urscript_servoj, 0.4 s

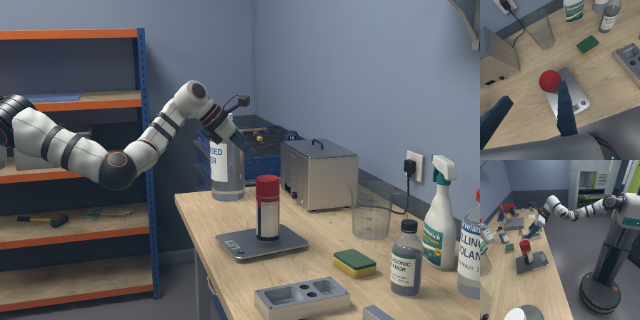R joints 25 60 96 25 -90 -130, 464 -565 273, 42 -57 -71, -81 -59 0, 96. Torso joints 871. Camera -663 -1186 577, 84 49 -24, 50 -87 -2
servoj([0.4303, 1.0528, 1.6692, 0.4385, -1.5756, -2.2681])
rq_move(0)
set_torso([0.871])

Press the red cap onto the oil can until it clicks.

halt
